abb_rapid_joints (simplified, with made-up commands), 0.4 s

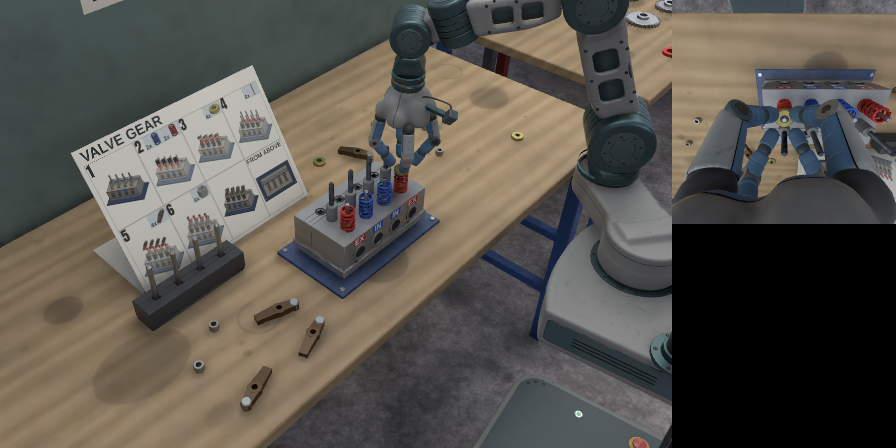R joints 45 -72 14 100 0 66 -11, 513 49 179, 0 0 -100, 79 61 0, 26, tips 0 -22 157, 23 0 158, 0 22 158, -23 0 158. Torso joints 586. Base. Camera -34 1019 996, 44 -60 -67, -81 -58 -1
MoveAbsJ [45.2,-71.6,14.1,99.7,-0.1,66.2,-11.0], v10, fine, tool0;
g_MoveTo 25.8;
Set_thumb [0.0,-22.3,157.3];
Set_index [22.9,0.0,157.6];
Set_middle [0.0,22.5,157.8];
Set_ring [-23.2,0.0,157.8];
Set_torso [586.3];
Set_base [0.0,0.0,0.0];

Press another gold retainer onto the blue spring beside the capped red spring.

MoveAbsJ [49.3,-68.8,8.3,99.4,-0.2,72.4,-17.8], v200, fine, tool0;
g_MoveTo 25.7;
Set_thumb [0.0,-22.3,157.8];
Set_index [22.6,0.0,157.4];
Set_middle [0.0,23.0,157.9];
Set_ring [-22.8,0.0,157.9];
